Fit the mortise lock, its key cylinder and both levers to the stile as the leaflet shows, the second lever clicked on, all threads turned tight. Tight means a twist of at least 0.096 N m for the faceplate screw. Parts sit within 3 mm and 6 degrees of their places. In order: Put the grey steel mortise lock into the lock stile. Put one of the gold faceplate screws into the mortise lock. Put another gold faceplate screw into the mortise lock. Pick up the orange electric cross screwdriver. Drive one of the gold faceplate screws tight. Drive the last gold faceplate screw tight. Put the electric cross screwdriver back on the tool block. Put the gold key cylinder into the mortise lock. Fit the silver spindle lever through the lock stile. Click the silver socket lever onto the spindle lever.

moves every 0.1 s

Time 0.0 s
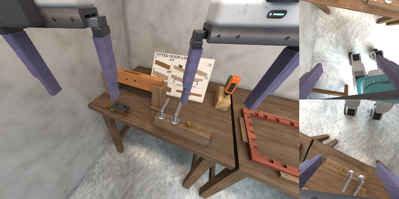C540 R534544301500600500401500511128e599490265 L461540302500600500599500489128e394486272 E507541

hold
R500503500 L500503500
R500509500e500509500 L500509500e500509500
R500515500e500516500 L500515500e500516500
R500515500e499517500 L500515500e501517500
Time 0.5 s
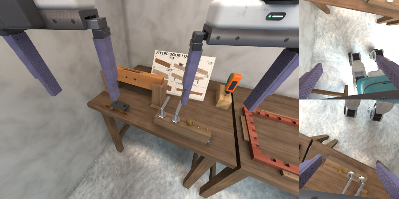C540 R534545301500600500401500511128e599489265 L461540302500600500599500489128e393485272 E507541

R500509500e499510500 L500509500e501510500
hold
hold
hold
hold
R512505504 L500508512500502497460
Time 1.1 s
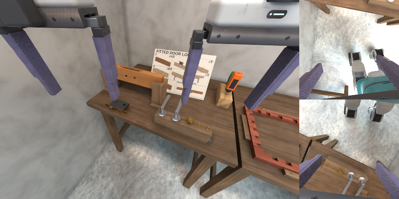C540 R534544301500600500401500511128e599490265 L461539302500600500599500488128e394486272 E507541

R525509508 L501513524499505494460
R535513511 L504510535498506493460
R539514512 L506502541499505495500e509507517
R534512510 L510489536503504502460e524492513
R524508506 L516480526507505508460e535481509
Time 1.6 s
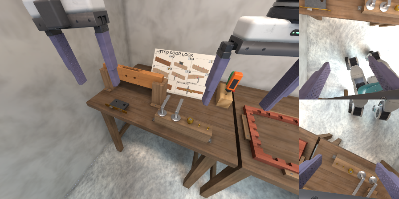C540 R551550306500600500401500511128e610498261 L463541319507600498598493480088e397490280 E507541

R513504503 L530484514508507509462e541480509
L543494507506509506500e544485510
L551502502502509502500e545492513
L554504498498509500500e545498514
L552505496497509499500e544501513
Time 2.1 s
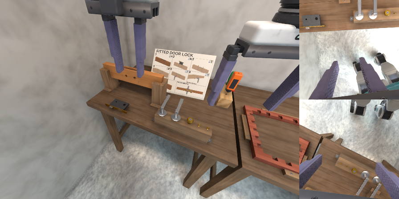C540 R554551307500600500401500511128e611499260 L486538323498600504593503464050e422483287 E507541

L548504497497508499500e541503511
L538503498498506499500e533504508
L526503499498504499500e523504505
L513501499
hold
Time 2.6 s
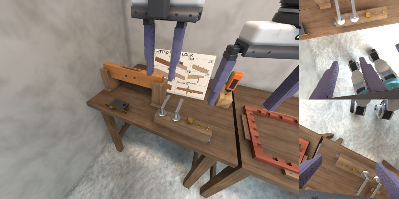C540 R554551307500600500401500511128e611499260 L504540323499600499589501455050e438485291 E507541

hold
hold
hold
B500500505
B500500513
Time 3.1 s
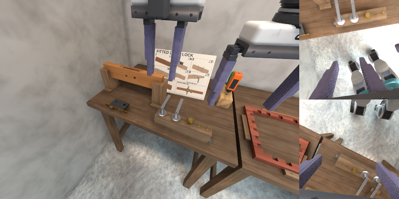C540 R554551307500600500401500511128e611499260 L504540322499600500589500455050e437485291 E507541

B500500523
B500500532
L499500501 B500500540
R499500500 B500500548
B500500555
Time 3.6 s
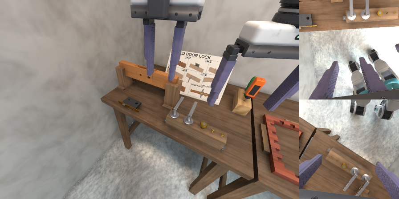C540 R554551307500600500401500511128e611499260 L504540323500600500589500455050e437485291 E507541

L499500500 B500500562
B500500568
R499500501 B500500573
B500500576
B500500578
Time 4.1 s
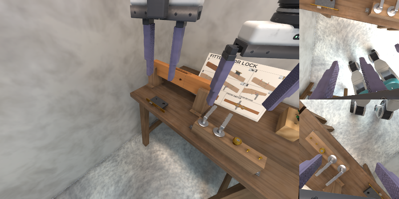C540 R553551307500600500401500511128e610499261 L504540323500600500589500455050e437485291 E507541

B500500580
B500500581
B500500580
B500500578
B500500575
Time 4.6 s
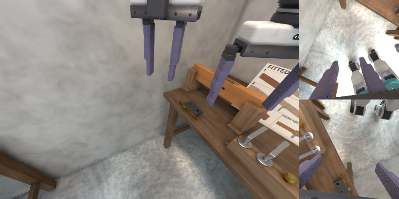C540 R553551307500600500401500511128e611499261 L504540323500600500589500455050e437485291 E507541

B500500572
B500500567
B500500560
R501500499 B500500553
B500500547
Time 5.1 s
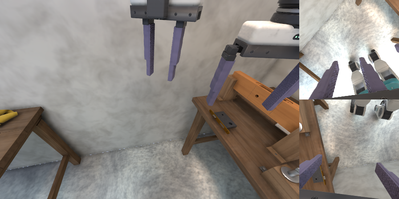C540 R554551307500600500401500511128e611499261 L504540323500600500589500455050e437485291 E507541

B500500539
B500500530
B500500520
L501500500 B500500511
R501500499 L502500500 B502500502
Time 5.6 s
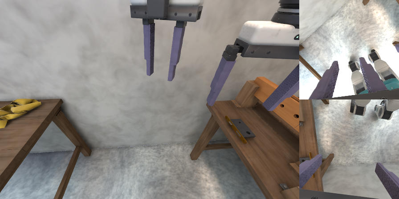C540 R554551307500600500401500511128e611499260 L504540323500600500589500455050e437485291 E507541

B508500494
L501501500 B517500486
B528499478
R501501502 B537499471
B545499465
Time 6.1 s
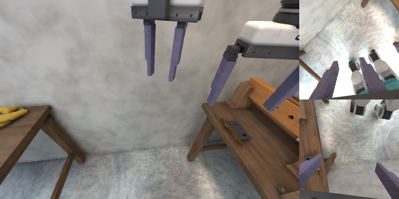C540 R554551307500600501401500511128e612499261 L504540323500600500589500455050e439485294 E507541

B552498459
B558498454
B563497451
B566497449
R501500500 L501500500 B567497447
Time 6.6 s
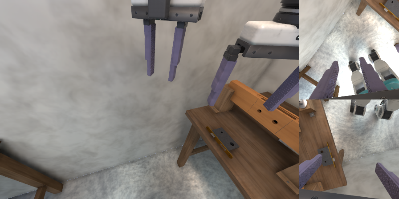C540 R554551307500600500401500511128e611499260 L504540323500600500589500455050e438485291 E507541

B567497446
B566496447
B564496450
B560497453
B554498457
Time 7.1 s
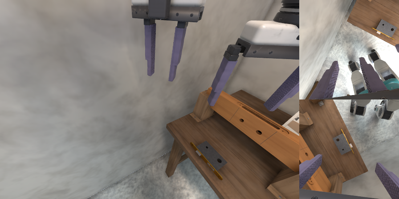C540 R554551307500600500401500511128e612499261 L504540322499600500589500455050e439485295 E507541

B547499463
B539499469
B531499475
B522500483
R499500499 L499499499 B512500491
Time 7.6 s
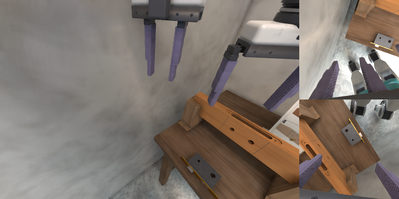C540 R554551307500600500401500511128e611499260 L504540322499600500589500455050e438485292 E507541

B503500495
R499499499 B499500491
B499500481
B501500470
L501501501 B501500460
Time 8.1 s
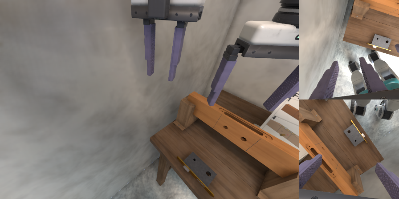C540 R554551307500600500401500511128e611499260 L504540323500600500589500455050e438485291 E507541

R501500500 B501500451
L501500499 B500500442
R501500499 B500500435
B500500430
B500500426
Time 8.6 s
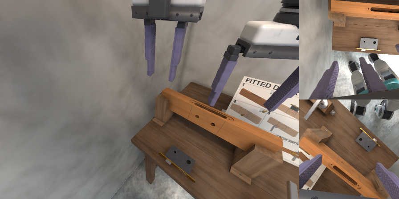C540 R554551307500600500401500511128e611499260 L504540323499600500589500455050e438485291 E507541

B500500423
B500500421
L501500500 B500500421
B500500423
B500500427
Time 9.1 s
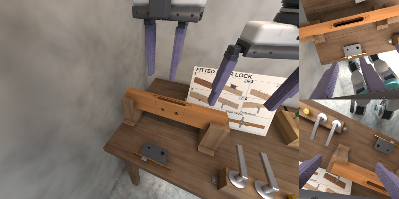C540 R554551307500600500401500511128e611499260 L505540323499600500589500455050e438485291 E507541

B500500431
B500500437
B500500444
L499500500 B500500453
B500500462
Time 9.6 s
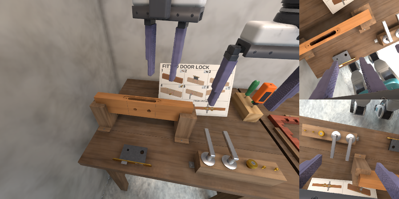C540 R554551307500600500401500511128e611499260 L504540323499600500589501455050e438485291 E507541

B500500472
R499500500 L499500500 B500500483
R499500501 L498500500 B500500493
hold
hold
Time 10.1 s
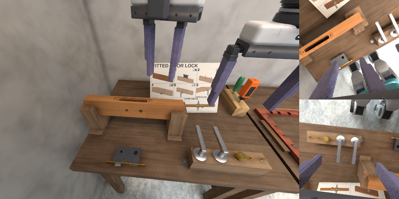C540 R554551307500600500401500511128e611499260 L504540323499600500589500455050e437485291 E507541

R500500500
L501500500
hold
hold
E498501
E483512
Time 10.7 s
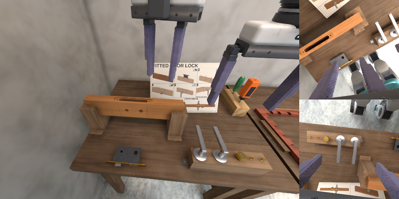C540 R554551307500600500401500511128e611499260 L504540323500600500589500455050e437485291 E507541

E459529
E438544
E436545
E455532
hold
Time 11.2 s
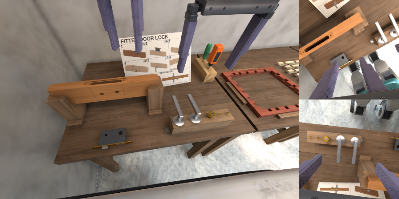C551 R533548321500600500401500486128e600496291 L481537323500600500598500480050e424482276 E492552

hold
hold
hold
hold
hold
R502500514504497500500 L488501503500497500500
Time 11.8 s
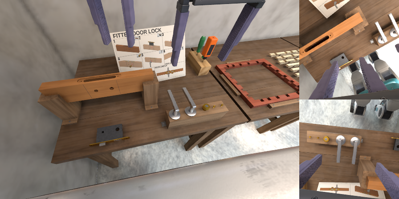C552 R530548323500600501402500482128e598496294 L478536323500600500599500483050e423482274 E490553

R504500526507495501500 L479501505500495500500
R503500520 L484501503
R501500507
L500500500
hold
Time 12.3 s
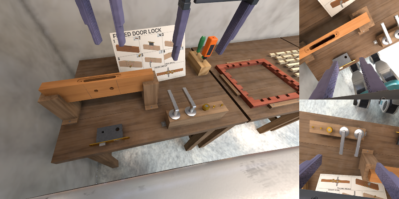C552 R531548330499600506402500478128e599497295 L472537324500600500599500487050e419483273 E490553

hold
hold
R504500524506495500500 L480501504500495500500
R508500549513491501500e502505502 L460502509500491500500e477503493
R510500558515489500500e504506501 L450503512500489500500e473504491
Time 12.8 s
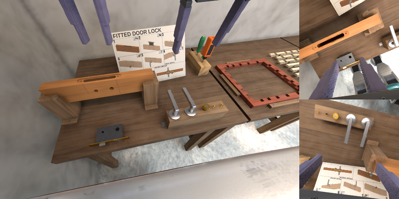C552 R533548343497598518405503470128e599498295 L461537327500600500600500496050e414483272 E490553

R513498558515489499500e503507502 L450503511500489500500e475505492
R517496556516489497500e503507502 L451503511500490500500e477506493
R519496553516490495500e503506502 L451503511500490500500e480507494
R520495550515490493500e502505502 L454503510500490501500e483507495
R521493548515490491500e501504502 L459503510500491501500e486506496
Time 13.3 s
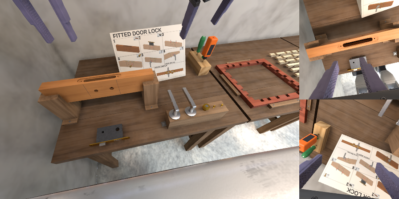C552 R542546369498591540412518455128e600502297 L437539332500600500599500513050e402487268 E490553

R523492545514490489500e501503501 L469502508500493501500e491505497
R523492541513491489500e501503501 L478501505500495501500e494503498
R522491538513491488500e501503501 L488500502
R521490536512491487500e500502501 L497500501500499500500
R520489534511491487500e499501501
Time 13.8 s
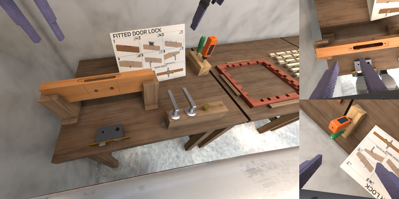C552 R554541393508578563430549448128e600503298 L427540334500600499598500522050e399489267 E490553

R519488531511491486500 L501500500
R518487528511492485500
R516487527510492485500
R514487525509492485500
R513486523508492485500
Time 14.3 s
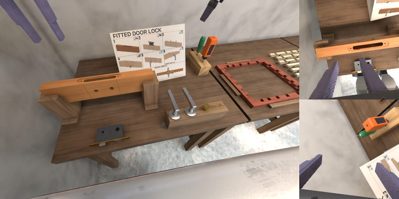C552 R563534408517561577456575450128e599504298 L427540334500600499598500522050e399489267 E490553

R511485521508493485500
R510485520508493485500
R508485519507492484500
R506484518507492484500e496496501
R504484517507493484500
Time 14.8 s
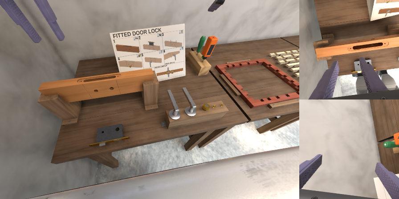C552 R567526419520545587488589457128e598504299 L427540334500600499598500522050e399489267 E490553

R502483515507493484500
R500484514506493484500
R498485513506493483500
R496485512506493483500
R494484511506493484500
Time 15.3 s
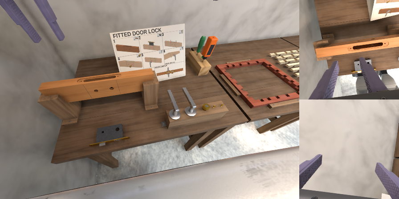C552 R566517426520528594522592468128e595503300 L427539334500600500598500522050e399489267 E490553

R492484510506492484500
R489485510506492484500
R487485509505493484500e494495501
R485485507505493483500e493494501
R483485506506492483500e495497501
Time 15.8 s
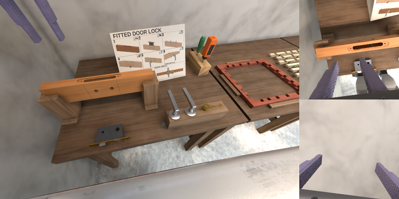C552 R560509430513514598551584481128e593501301 L427540334500600500598500521050e399489267 E490553

R482487505506492484500
R479487504506492484500e497504504
R476487503506492484500e498505504
R473488502505492485500e496502504
R471488500506491485500e495499502
